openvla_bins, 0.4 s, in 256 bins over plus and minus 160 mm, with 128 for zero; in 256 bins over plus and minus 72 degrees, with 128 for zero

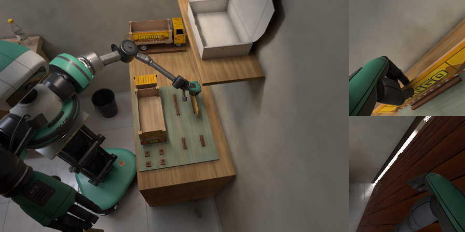R -228 195 486, -2 50 87, 88 42 -22, 96, tips 15 -12 123, 21 106 124, 4 106 125, -13 107 122, -28 104 102. L 135 -145 1411, 3 29 96, -98 17 -2, 0, tips 15 -39 124, 16 -53 126, 6 -44 69, -10 -40 61, -21 -39 55. Base. Camera 1275, 2 -50 -87

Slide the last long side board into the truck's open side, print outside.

128 128 128 128 128 128 255 128 128 128 128 128 128 128 128 128 128 128 128 128 128 128 127 102 83 127 149 166 1 128 128 128 128 128 128 128 128 125 128 128 127 128 127 127 128 128 128
